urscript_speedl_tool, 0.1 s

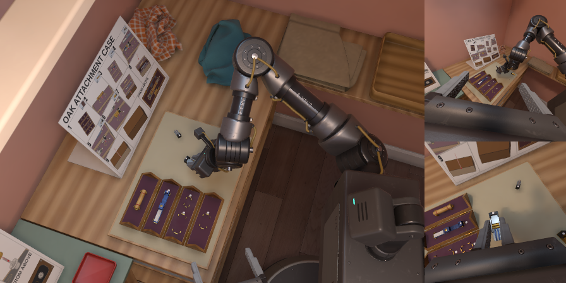R -36 1374 685, -50 82 29, 51 1 86, 19. L 38 1052 287, -29 37 88, 96 8 28, 110. Camera 1461, 1 88 48, 100 -2 0

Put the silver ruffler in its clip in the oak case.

speedl(in_tool([-0.032, -0.084, -0.023, -0.42, -0.03, 0.58]), a=5) # right
rq_move(255) # right
speedl(in_tool([0.000, 0.000, 0.000, 0.00, 0.00, 0.00]), a=5) # left
rq_move(0) # left
